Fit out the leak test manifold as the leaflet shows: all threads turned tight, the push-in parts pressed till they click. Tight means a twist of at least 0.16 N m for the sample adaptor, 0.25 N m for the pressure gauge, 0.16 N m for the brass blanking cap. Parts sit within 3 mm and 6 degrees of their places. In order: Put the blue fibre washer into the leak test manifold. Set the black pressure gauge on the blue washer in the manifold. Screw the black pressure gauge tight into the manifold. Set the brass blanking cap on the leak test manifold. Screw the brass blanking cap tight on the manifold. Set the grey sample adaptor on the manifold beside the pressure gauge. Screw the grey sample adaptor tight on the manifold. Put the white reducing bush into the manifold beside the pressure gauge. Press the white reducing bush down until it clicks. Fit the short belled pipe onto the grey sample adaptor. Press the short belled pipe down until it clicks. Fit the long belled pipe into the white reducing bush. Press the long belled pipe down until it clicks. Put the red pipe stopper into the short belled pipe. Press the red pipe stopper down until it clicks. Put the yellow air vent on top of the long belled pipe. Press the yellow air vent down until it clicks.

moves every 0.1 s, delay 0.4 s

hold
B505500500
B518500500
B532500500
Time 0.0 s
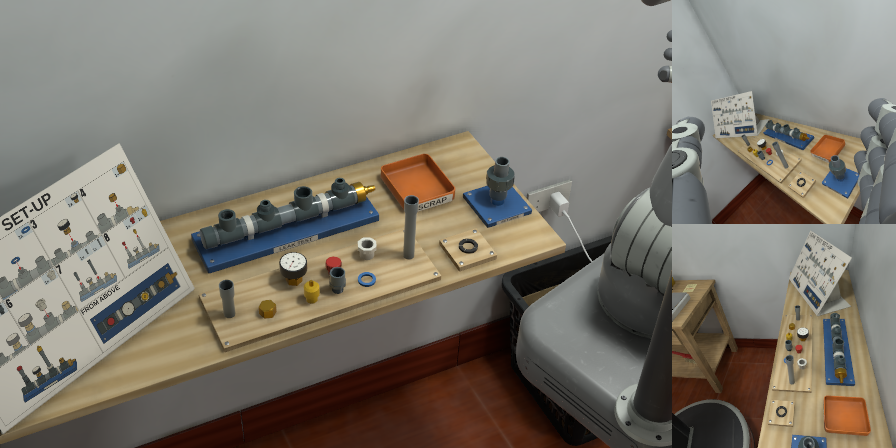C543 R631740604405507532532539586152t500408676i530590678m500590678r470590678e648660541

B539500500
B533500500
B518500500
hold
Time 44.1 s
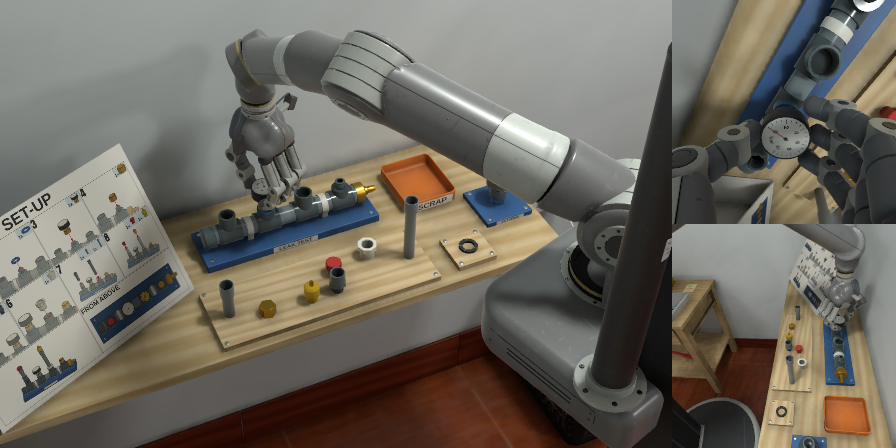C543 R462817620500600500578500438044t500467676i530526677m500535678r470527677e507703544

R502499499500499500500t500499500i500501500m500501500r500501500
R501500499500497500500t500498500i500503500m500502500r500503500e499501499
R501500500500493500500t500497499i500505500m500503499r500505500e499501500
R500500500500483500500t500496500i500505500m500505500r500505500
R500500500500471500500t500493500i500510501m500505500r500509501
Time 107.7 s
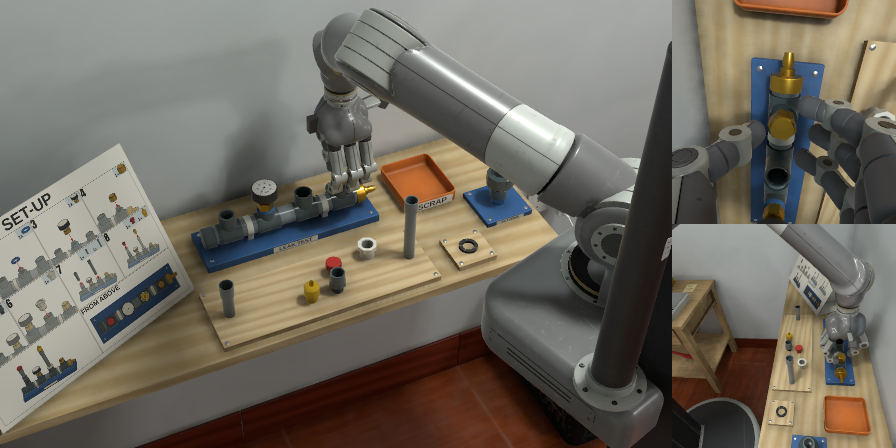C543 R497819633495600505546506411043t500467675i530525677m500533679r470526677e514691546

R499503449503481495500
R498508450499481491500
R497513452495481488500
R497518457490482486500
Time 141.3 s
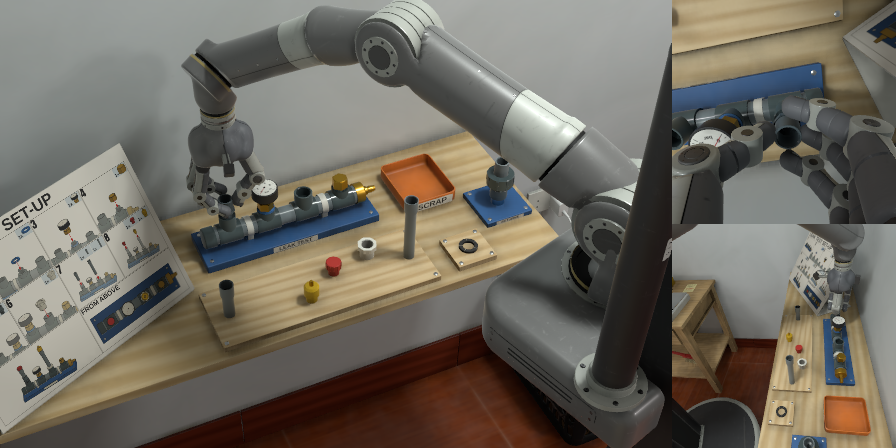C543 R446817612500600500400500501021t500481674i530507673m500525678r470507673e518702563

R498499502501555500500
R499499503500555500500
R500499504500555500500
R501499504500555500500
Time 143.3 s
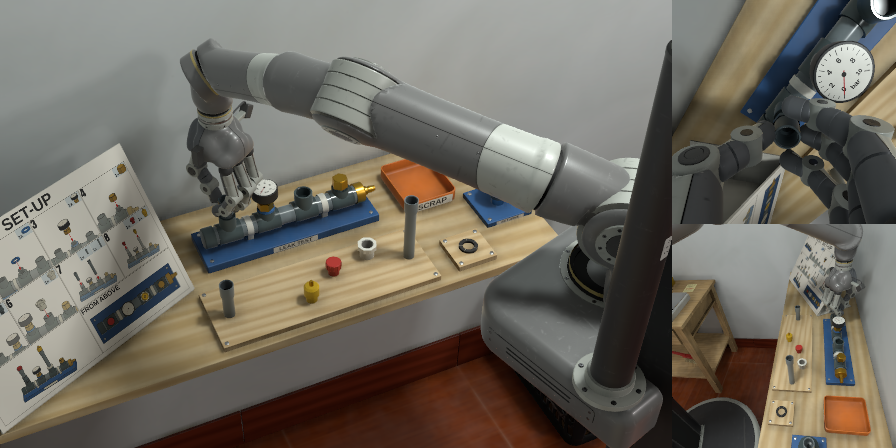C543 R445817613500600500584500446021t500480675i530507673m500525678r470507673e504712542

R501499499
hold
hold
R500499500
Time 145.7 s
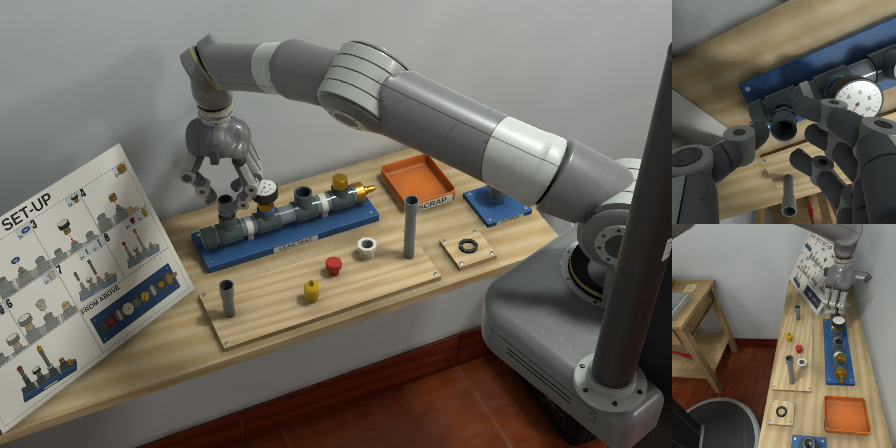C543 R445813612500600500596500527037t500470675i530524677m500530678r470524677e507705546

R500500500500448500500r500501500
R500500501500447500500
R500499500500447500500
R500499500500448500500
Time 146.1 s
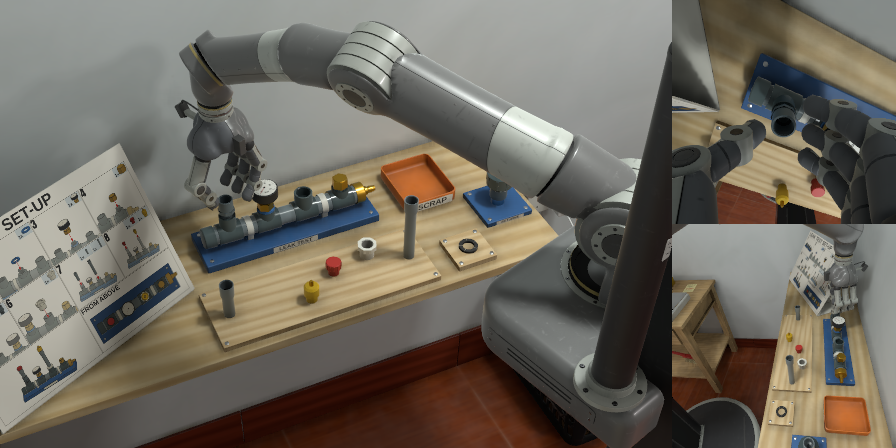C543 R445813612500600500547500588035t500470676i530527678m500528678r470527678e511702551

R501500500500448500500
R500500500499447500500
R500500500499447499500
R501500500500447500500
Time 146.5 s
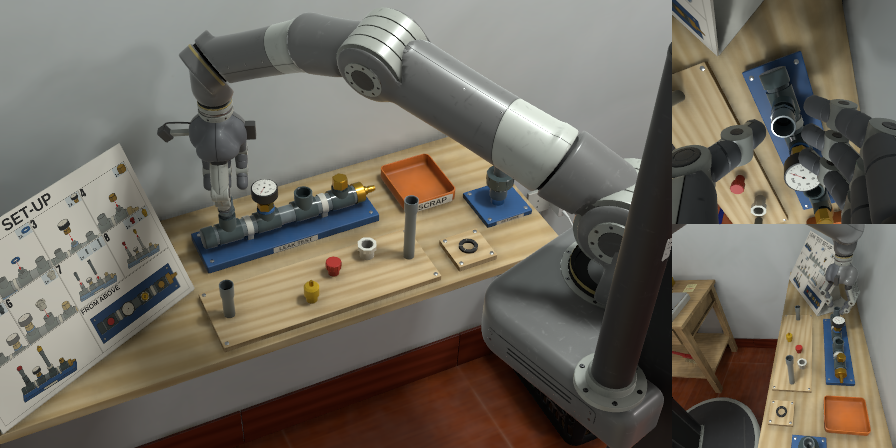C543 R445813612500600500477500597035t500470676i530527678m500528678r470528678e514700556

R500500500500448500500
R500500500500448500500
R500501500500447500500
R500501500500447500500
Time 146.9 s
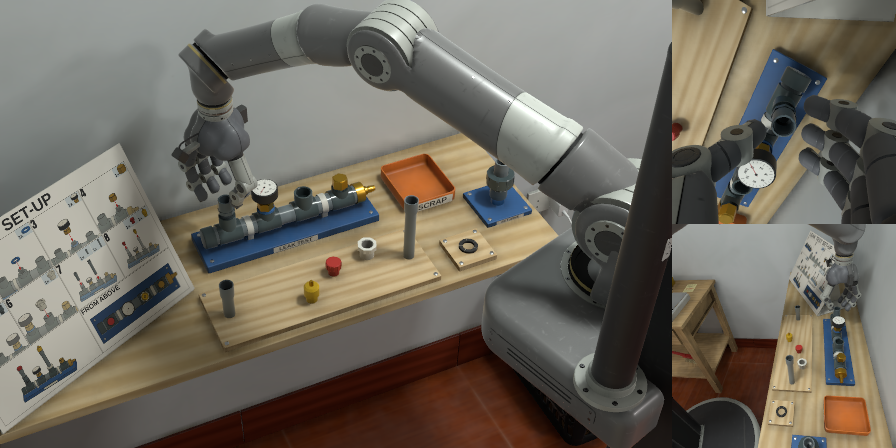C543 R445813612500600500414500550035t500470676i530527678m500528678r470528678e518700561

R501501500500448500500
R501502500500448500500
R500506500500447500500
R500509500500448500500
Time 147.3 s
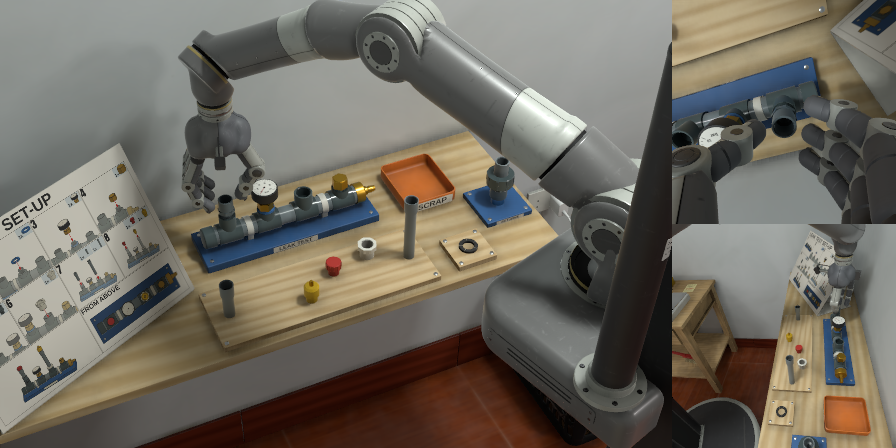C543 R445813612500600500404500472035t500470676i530527678m500528678r470528678e520700565

R500509500500456500500
R500507501500466500500
R500503500500480500500
R500500500500493500500
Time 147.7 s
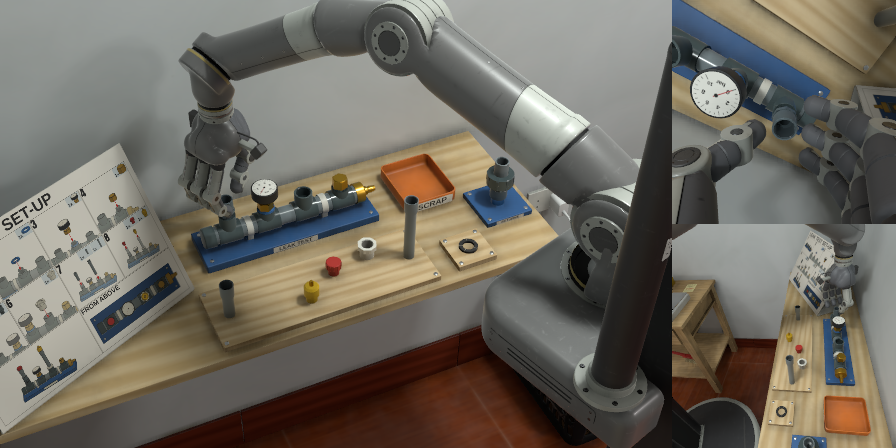C543 R445815612500600500454500411035t500470676i530527678m500528678r470528678e523703569

hold
R500500500
hold
hold
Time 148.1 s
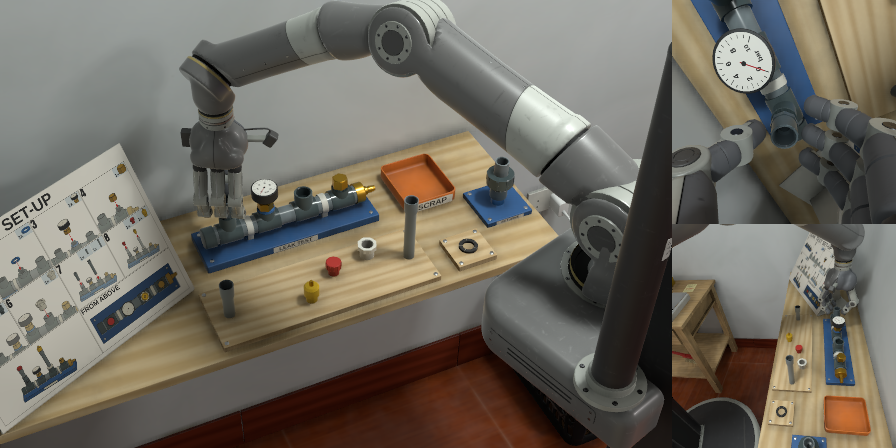C543 R445817612500600500495500400035t500470676i530527678m500528678r470528678e524704571

Rt500508500i500493500m500492500r500493500
Rt500503499i500499500m500498499r500499500
Rt500511497i500495499m500494498r500495499
Rt500505500i500495500m500494500r500495500
Rt500499500i500496500m500501500r500496500
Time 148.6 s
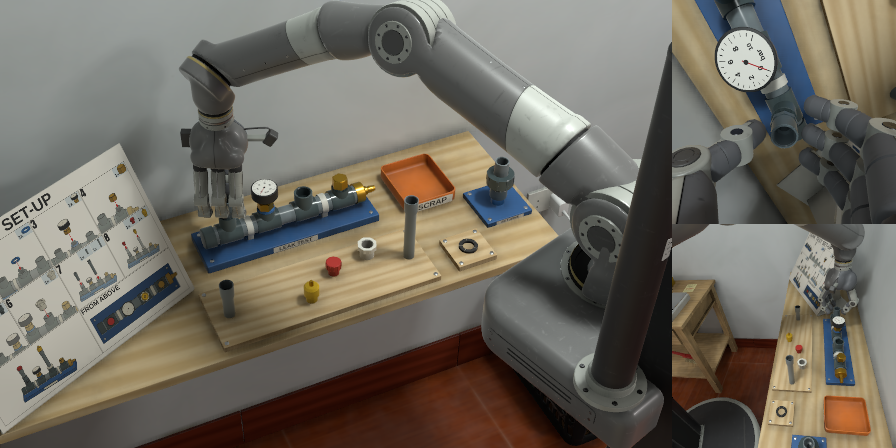C543 R445817612500600500495500400032t500471676i530526678m500526678r470527678e524705571

Ri500496500r500496500
Rt500498500i500496500r500496500
Rt500511497i500497499m500493499r500496499
Rt500521492i500493497m500488497r500492497
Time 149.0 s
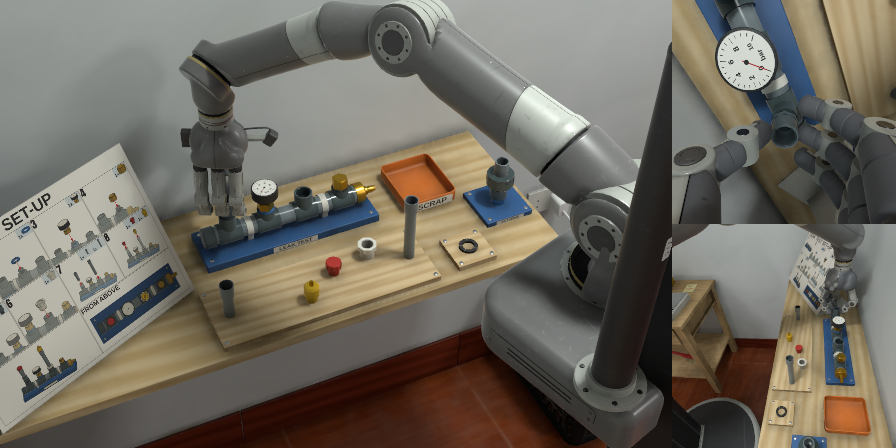C543 R445817612500600500495500400026t500475676i530520678m500524678r470521678e524704571

Rt500527489i500490496m500485496r500490496
R500500499500503500500t500524490m500484495
R500500498500509500500i500494498m500481494r500494498
R500499497500519500500m500479493
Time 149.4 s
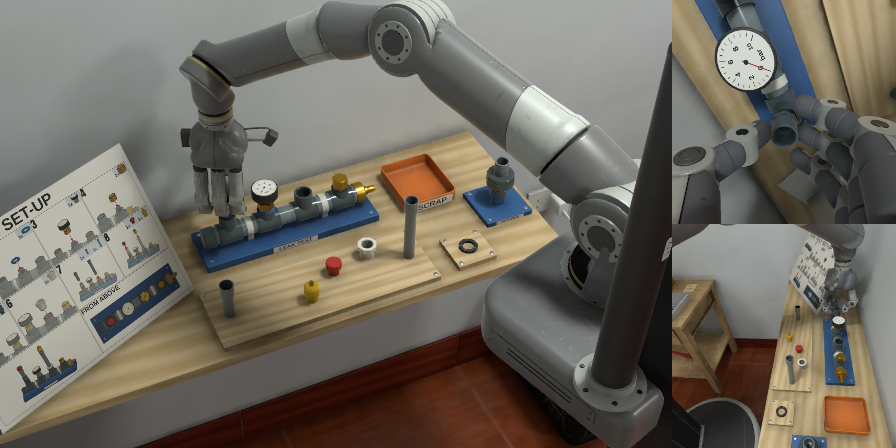C543 R445817613500600500495500400022t500478675i530516676m500524678r470516677e524705571

R500499497500531500500
R499500497500540500500
R499500497500547500500t500520491
R499499497501551500500
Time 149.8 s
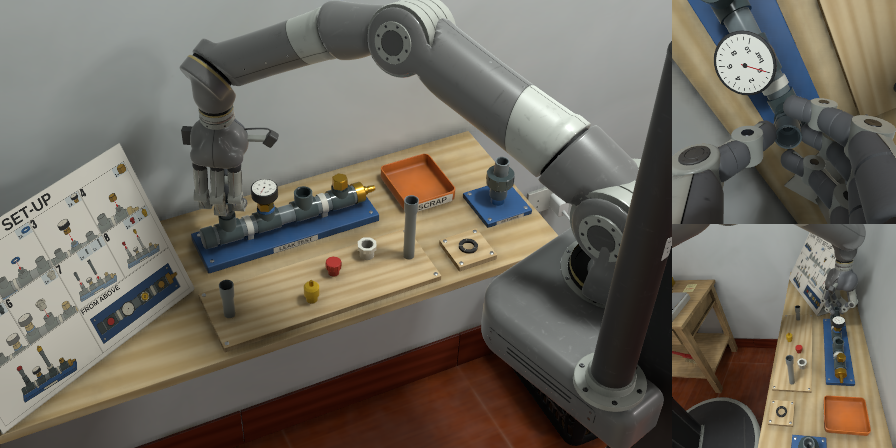C543 R446817613500600500474500404021t500481674i530507673m500525678r470507673e523705571

R498499498501553500500
R498500498500554500500t500519492i500500501m500480494r500501501
R497500499500554500500
R497500500500554500500
